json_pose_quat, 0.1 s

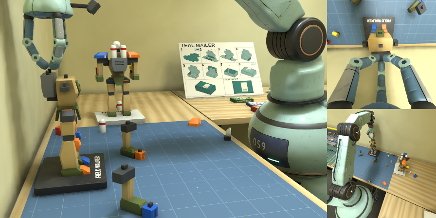R 618 -55 1038, 4 5 -100, 70 71 6, 9, tips 0 -14 147, 10 6 147, -10 6 147. Base. Camera 719 646 1099, -45 -86 -23, -89 46 0
{"arm": {"position": [0.618, -0.055, 1.038], "rotation": [0.012, 0.380, 0.924, 0.030], "gripper": 0.009, "thumb": [0.000, -0.014, 0.147], "index": [0.010, 0.006, 0.147], "middle": [-0.010, 0.006, 0.147]}, "base": [0.000, 0.000, 0.000]}

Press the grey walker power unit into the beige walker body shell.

{"arm": {"position": [0.618, -0.056, 1.035], "rotation": [0.009, 0.381, 0.924, 0.034], "gripper": 0.000, "thumb": [0.000, -0.009, 0.146], "index": [0.005, 0.003, 0.147], "middle": [-0.005, 0.003, 0.147]}}
